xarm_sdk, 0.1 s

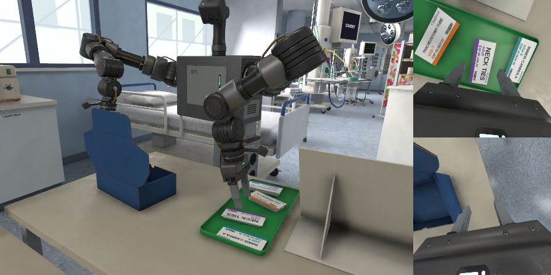R 464 -248 146, 18 0 -98, 1 -100 0, 52. L 380 369 71, -7 25 -97, 96 26 -1, 71. Base. Camera 1013 764 459, -73 -63 -27, -65 76 2
right.set_servo_cartesian([464.4, -247.5, 146.0, 179.8, -10.1, 0.5])
right.set_gripper_position(404)
left.set_servo_cartesian([380.3, 369.1, 71.3, -179.7, -14.9, 105.2])
left.set_gripper_position(551)
base.move(0.0, 0.0, 0.0)

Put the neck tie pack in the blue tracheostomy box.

right.set_servo_cartesian([464.7, -247.4, 145.8, 179.8, -10.0, 0.5])
left.set_servo_cartesian([377.4, 374.5, 49.6, -179.9, -16.6, 105.9])
left.set_gripper_position(535)
